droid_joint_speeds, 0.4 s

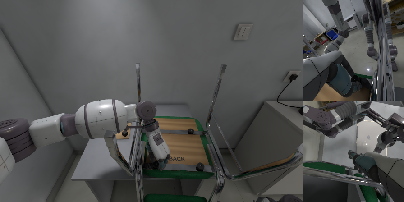R joints 10 22 23 97 111 -100 -153, 441 -319 696, 62 69 -37, -61 72 33, 0, tips 83 118 98, 33 101 130, 7 105 137. L joints 96 32 -84 105 107 -78 -75, 534 -26 836, 0 0 -100, 80 60 0, 11, tips 30 -36 153, 23 -79 154, 9 -56 79. Torso joints 430. Base. Head 0 35. Camera 227 0 1400, 81 0 -58, 0 -100 0

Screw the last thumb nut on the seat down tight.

[0.00, 0.00, 0.00, 0.00, 0.00, 0.00, 0.00, 1.00, 0.000, 0.000, 0.000, 0.000, 0.000, 0.000, 0.000, 0.000, 0.000, 0.07, -0.14, -0.07, -0.11, 0.07, -0.30, -0.43, 1.00, -0.003, -0.001, 0.000, 0.002, 0.001, -0.002, 0.000, 0.000, 0.000, -0.001, 0.000, 0.000, 0.000, 0.00, 0.00]
